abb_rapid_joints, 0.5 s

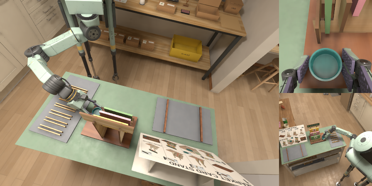R joints 68 79 -76 106 -76 70 -30, 758 11 51, 27 61 -75, 91 -41 0, 55. Torso joints 618. Base. Camera 1077 134 762, -49 17 -85, 16 98 10
MoveAbsJ [67.6,79.1,-75.7,106.4,-76.4,70.2,-30.1], vmax, fine, tool0;
g_MoveTo 55.4;
Set_torso [617.7];
Set_base [0.0,0.0,0.0];

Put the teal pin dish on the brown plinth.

MoveAbsJ [67.7,78.9,-75.9,106.5,-76.6,70.0,-30.1], vmax, fine, tool0;
g_MoveTo 72.9;
Set_base [-0.1,0.1,0.0];
